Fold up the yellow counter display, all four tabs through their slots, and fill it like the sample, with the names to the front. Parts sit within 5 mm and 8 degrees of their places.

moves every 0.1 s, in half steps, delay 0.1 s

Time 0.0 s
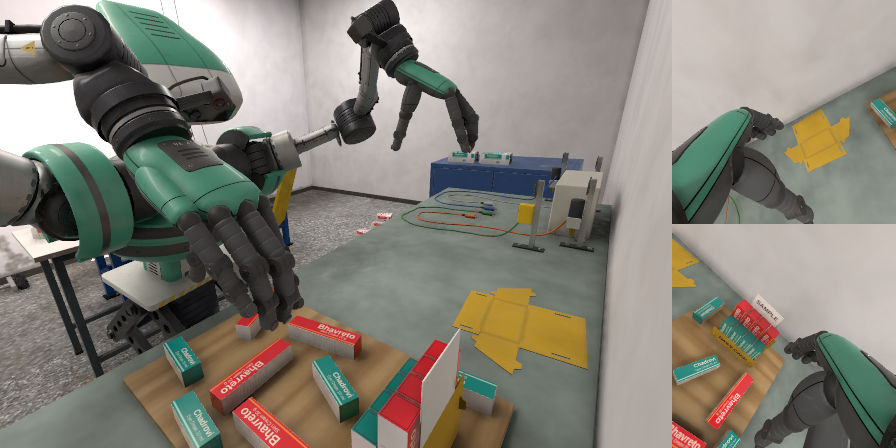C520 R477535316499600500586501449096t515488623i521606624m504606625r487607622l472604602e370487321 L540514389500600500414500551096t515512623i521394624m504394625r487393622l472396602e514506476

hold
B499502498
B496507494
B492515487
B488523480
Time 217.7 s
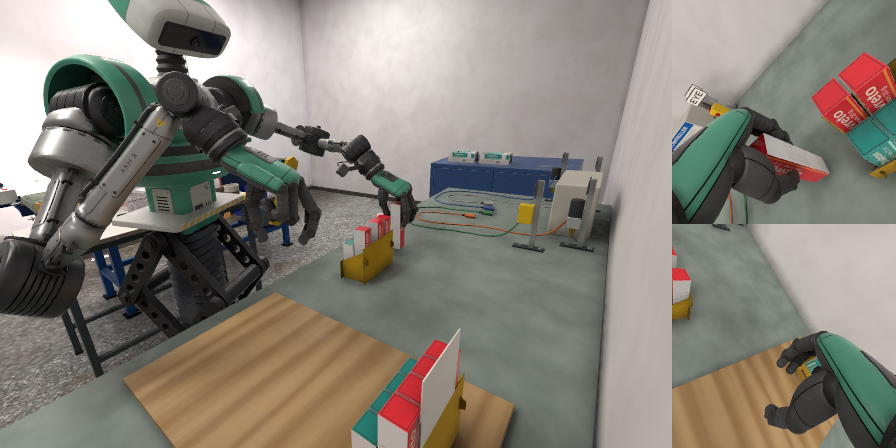C520 R479541363500600500599500489048t514515624i524579626m506578626r490540566l479539560e394548349 L540572454515599507420508559023t515473624i523434625m506434625r490457556l478458551e482524545

L498512499
hold
L500502500
hold
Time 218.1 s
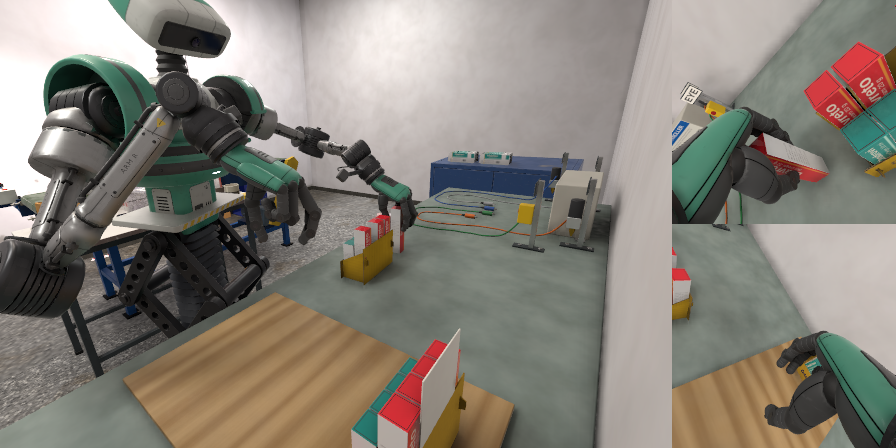C520 R479541363500600500599500489048t514515624i524579626m506578626r490540566l479539560e394548349 L540574454515599507420508559023t515473624i523434625m506434625r490457556l478458551e481525545

hold
Lt500495499i500503499m500502499
Lt500499500i500500501m500501500
Lt500501500i500499500m500499500
Lt500502500i500498500m500498500
Lt500502500i500498500m500497500
Lt500503500i500497500m500497500
Lt500508500i500491500m500491500r500502503l501502502
Lt500509500i500491500m500491500r500503504l500501503
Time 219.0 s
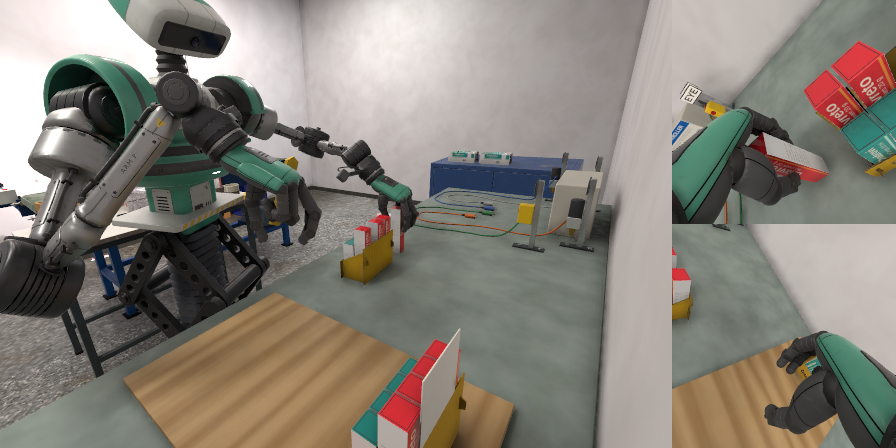C520 R479541363500600500599500489048t514515624i524579626m506578626r490540566l479539560e394548349 L540574454515599507420508559031t515476624i523431626m506430625r490457556l478458551e481525545

Lr500502506l501502506
Li500497500l500501504
Lr500500503
Lr500500502l500500502
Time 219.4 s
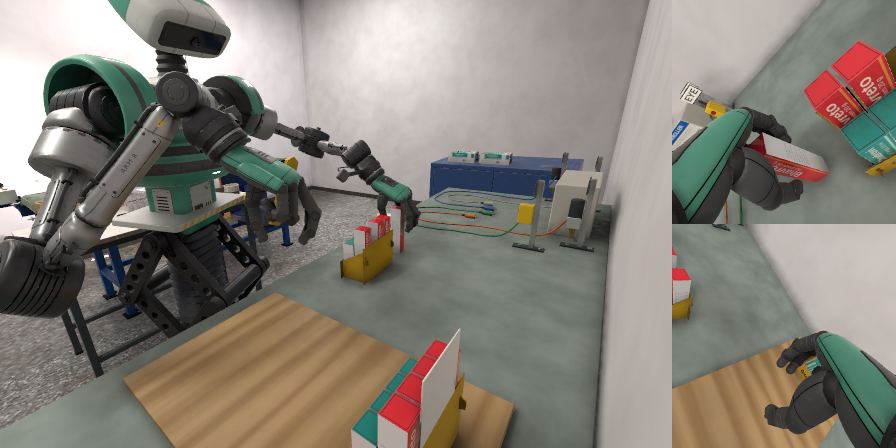C520 R479541363500600500599500489048t514515624i524579626m506578626r490540566l479539560e394548349 L540574454515599507420508559047t515484624i524422626m506422626r490460563l478460556e481525545

L500498500r500500502
Lr500500502
L500496500r500500502l500500501
Ll500500501
L500496500
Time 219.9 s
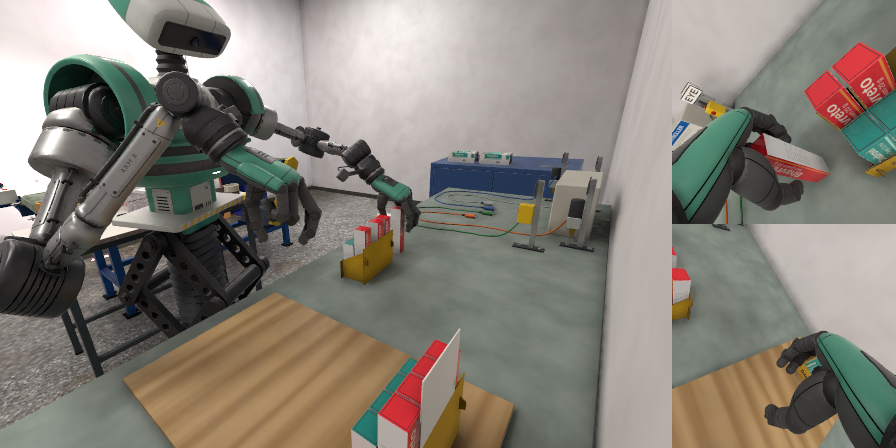C520 R479541363500600500599500489048t514515624i524579626m506578626r490540566l479539560e394548349 L540573454515599507420508559048t515485624i524422626m506422626r490460565l478460558e482525545

L500496500
L500488500l501501501
L500476500499500502500
L500464503492500507500
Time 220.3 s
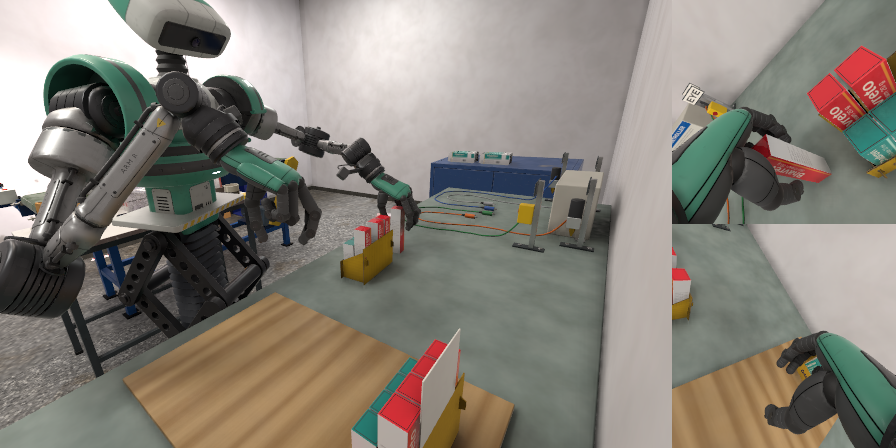C520 R479541363500600500599500489048t514515624i524579626m506578626r490540566l479539560e394548349 L540571454514599506420508559048t515485624i524422626m506422626r490460566l479461560e482524545

L504456505486500512500
L505454506481502518500
L505456506479502522500
L507460508477502520500
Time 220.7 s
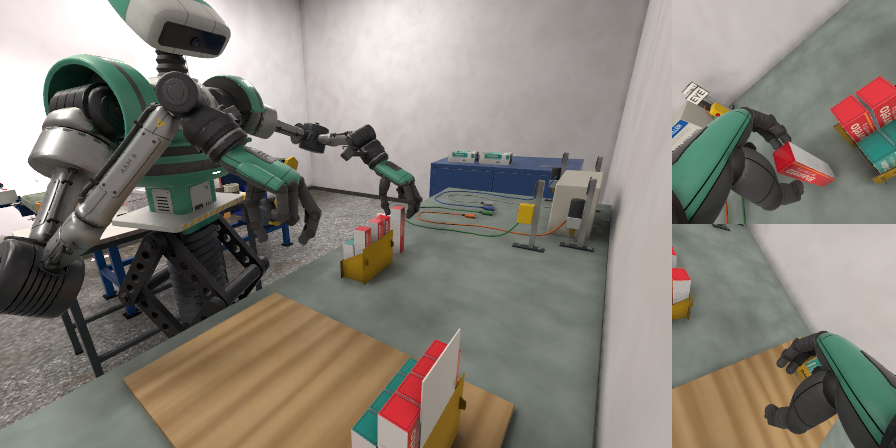C520 R479541363500600500599500489048t514515624i524579626m506578626r490540566l479539560e393548349 L540562455503600495419506559048t515485624i524422626m506422626r490460566l479461560e481520548

L508466506478500519500
L505474504484500515500
L502482504489500512500
L500488503492502507500
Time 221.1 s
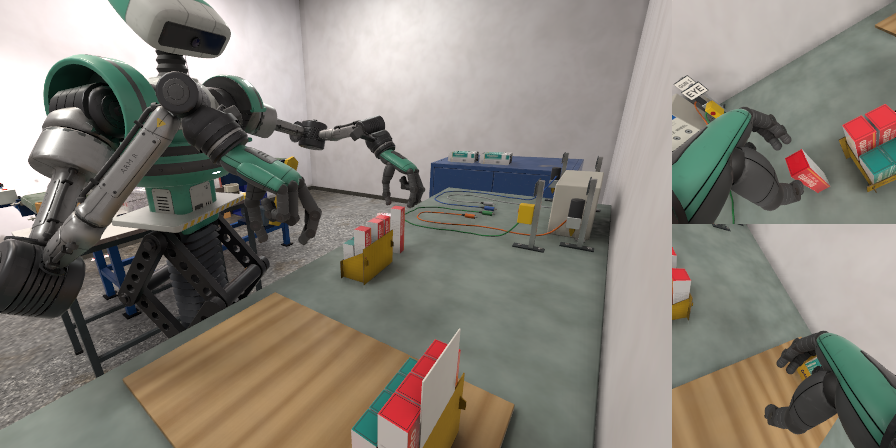C520 R479541364500600500599500489048t514515624i524579626m506578626r490540566l479539560e393548349 L541557455492598483419504558048t515485624i524422626m506422626r490460566l479461560e481519550

hold
hold
hold
L500512497500498500500
L499524494e501502498
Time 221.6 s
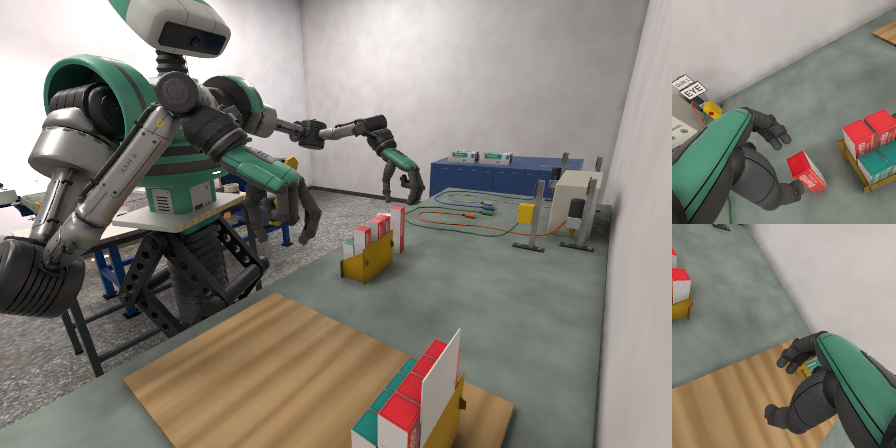C520 R479541363500600500599500489048t514515624i524579626m506578626r490540566l479539560e394548349 L541556456491598481419504559048t515485624i524422626m506422626r490460566l479461560e480519550

L498530493
L496526495t500497501i500503500m500503500
L496522495t500492501i500509500m500509500
L497516498t500488500i500513500m500512500
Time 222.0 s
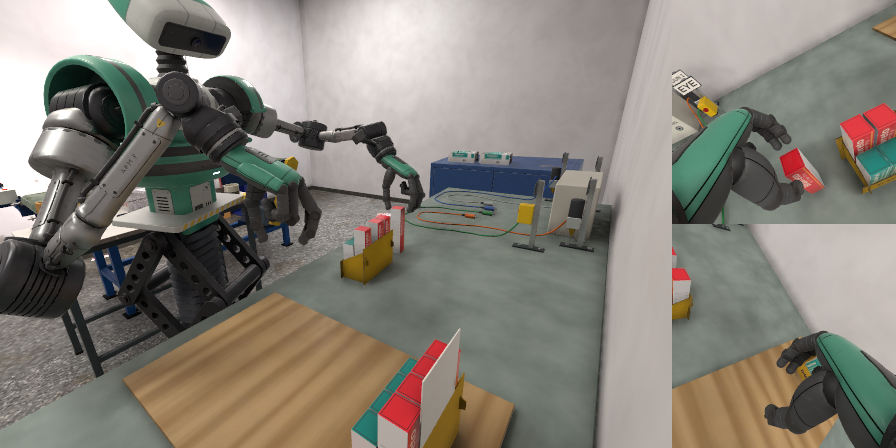C520 R479541363500600500599500489048t514515624i524579626m506578626r490540566l479539560e394548349 L540562454491598481419504558045t515483625i524423626m506423626r490460566l479461560e480520550

L498510499t500498499i500502499m500501499
Lt500493498i500504499m500503499r500500499l500500499
Lt500496500i500503500m500504500r500500501l500499500
Lt500497500i500504500m500504500l500499500
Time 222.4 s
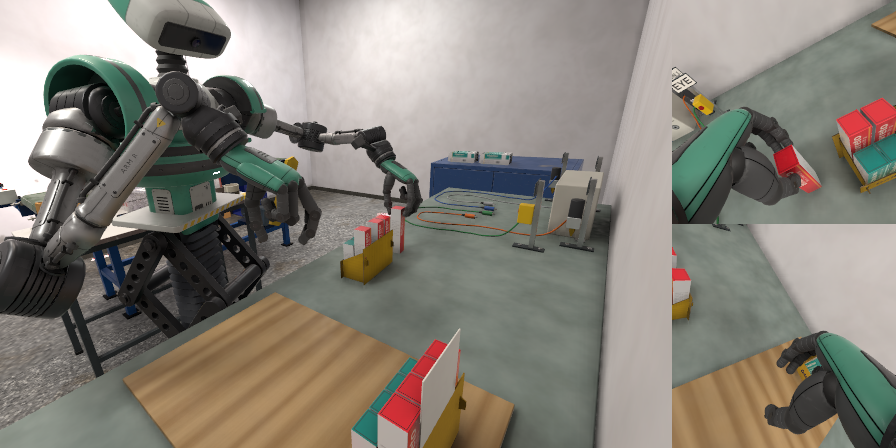C520 R479541363500600500599500489048t514515624i524579626m506578626r490540566l479539560e394548349 L540564454491598481419504558029t515475624i524432625m506430625r490460565l479461559e480520550

Lt500502500i500499500m500499500r500500501
Lt501497499i500500499m500499499r500500499
Lt501492498i500502499m500502499r500500497l500500498
Lt501489498i499506499m500506499
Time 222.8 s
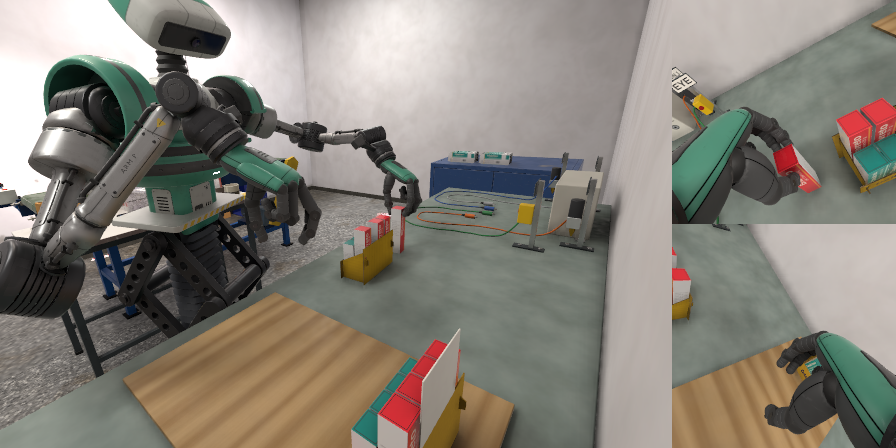C520 R479541363500600500599500489048t514515624i524579626m506578626r490540566l479539560e394548349 L540564454491598481419504558027t515474624i524432625m506432625r490460566l479460559e480520550

Lr500500497l501500497
Li499506499r500500497
Lt500491498r500500497l501499498
Lt500490498i500506499r500500497l500500498
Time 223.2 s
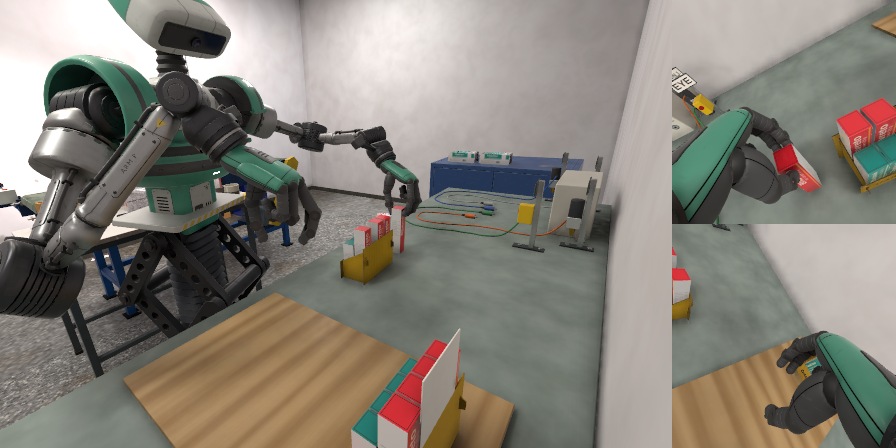C520 R479541363500600500599500489048t514515624i524579626m506578626r490540566l479539560e394548349 L540564454491598481419504558024t515472624i523434625m506434625r490460562l479460556e480520550

Lr500500497l500500498
L500496500
L500484500m500505498r500499497l500500498
L500466500
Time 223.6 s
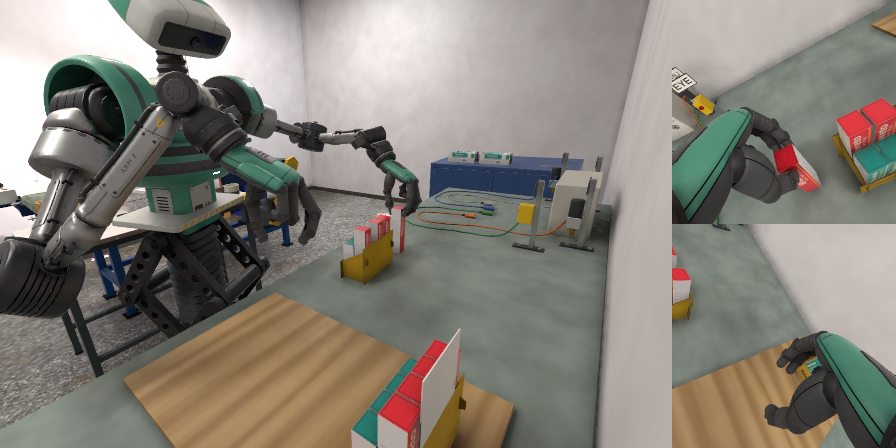C520 R479541363500600500599500489048t514515624i524579626m506578626r490540566l479539560e394548349 L540563454491598481419504558023t514472624i524434625m506434625r490460559l479460554e480520550

L498444499t502490497l500499498
L497426498
L496406495498500503500r499499499
L493394490496500505500
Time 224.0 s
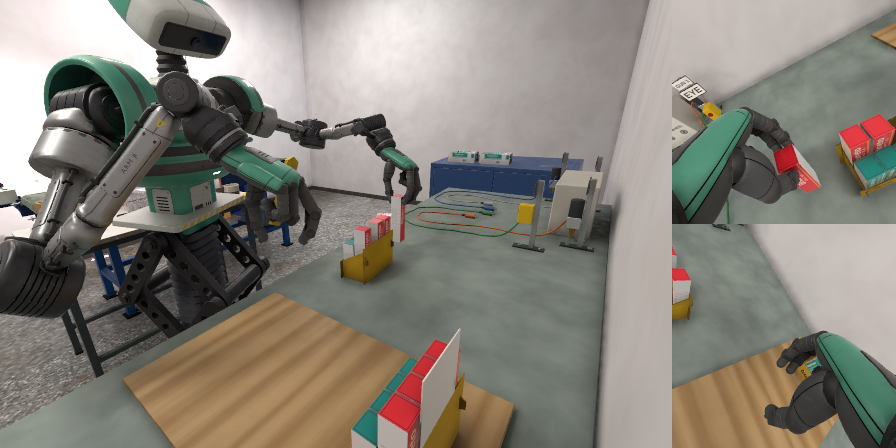C520 R479541364500600500599500489048t514515624i524579626m506578626r490540566l479539560e394548349 L540551454491598481419504558023t515473624i524434625m506434625r490459557l479459552e482516549

L487390478494502505500t501490498r499499499l500499499
L478398466492502507500e524472478
L469420454488502509500
L461446446484500511500
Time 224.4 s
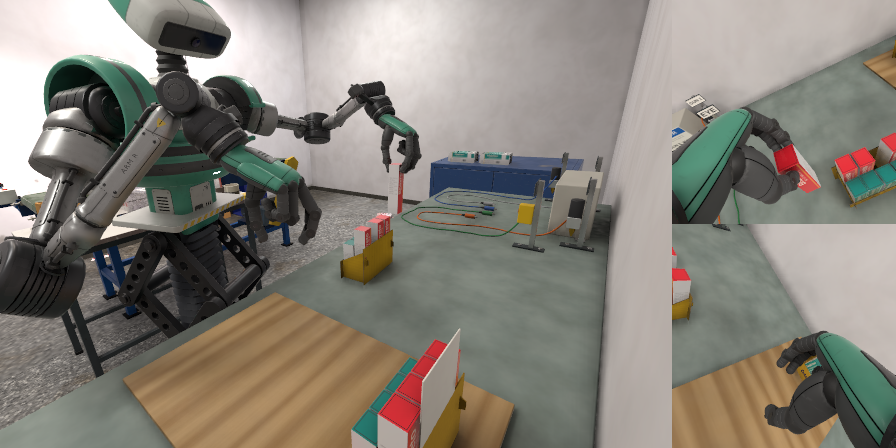C520 R479541364500600500599500489048t514515624i524579626m506578626r490540566l479539560e394548349 L537529448487596476419503558023t515473624i524434625m506434625r490458556l478458551e487511545

L452476437481500516500
L452494434479500514500
L457512440483500512500
L464520451488500509500
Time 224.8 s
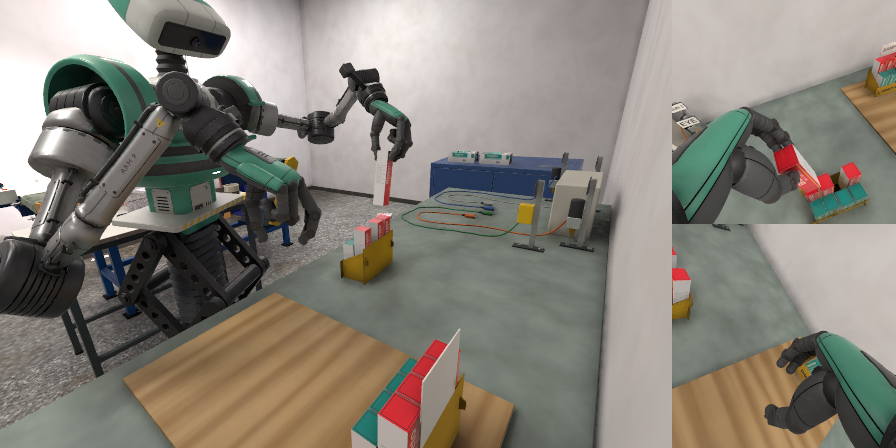C520 R479541363500600500599500489048t514515624i524579626m506578626r490540566l479539560e394548349 L527525435478591464419503558023t515473624i524434625m506434625r490458556l478458551e489514540

L472522464494500505500
L481520476
L491510488
hold
